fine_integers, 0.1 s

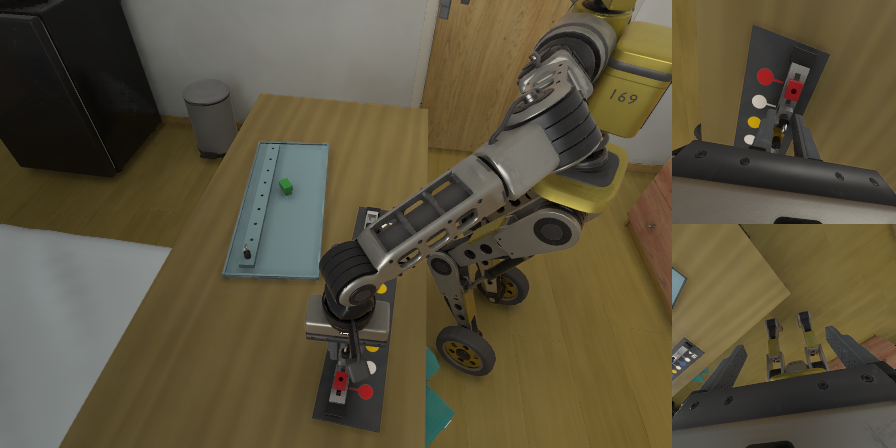R 341 -16 300, 0 0 -100, 0 -100 0, 110. L 119 743 46, 0 0 -100, 87 49 0, 24. Base. Camera -30 984 641, 39 -56 -73, -81 -59 1
34106,-1589,30022,-31409,14,1,11000,11854,74310,4568,15824,27096,-32,2423,0,0,0

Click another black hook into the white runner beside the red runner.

34110,-1613,30030,-31407,17,2,11000,11890,74266,4671,15815,27104,-16,2423,-1,4,1
